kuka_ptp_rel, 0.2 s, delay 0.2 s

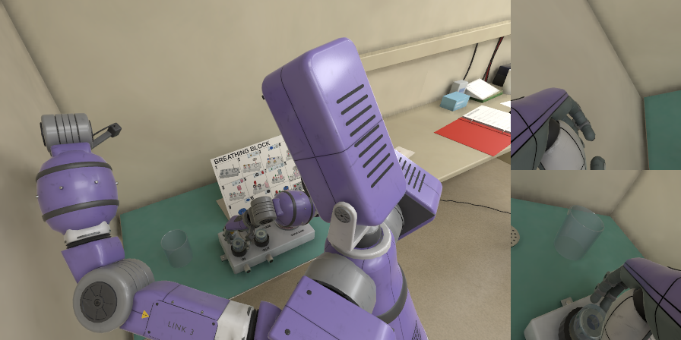R joints 35 34 -45 123 17 -88 49, 411 -104 101, -1 0 -100, 100 8 -1, 57, tips 15 11 124, 24 83 126, 6 82 125, -10 40 66. L joints 105 24 -46 66 51 -101 26, 599 175 485, 0 0 -100, -100 1 0, 12, tips 17 -28 106, 17 -66 108, 6 -43 74, -10 -41 66. Torso joints 530. Base. Camera -41 357 910, 48 -63 -61, -82 -56 -7

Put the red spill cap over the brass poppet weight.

R: PTP_REL {A1 2.46, A2 0.78, A3 2.80, A4 3.68, A5 4.02, A6 -5.11, A7 -0.53}
R: GRIP(57.1)
L: PTP_REL {A1 -0.01, A2 0.00, A3 0.00, A4 0.10, A5 0.00, A6 -0.05, A7 0.06}
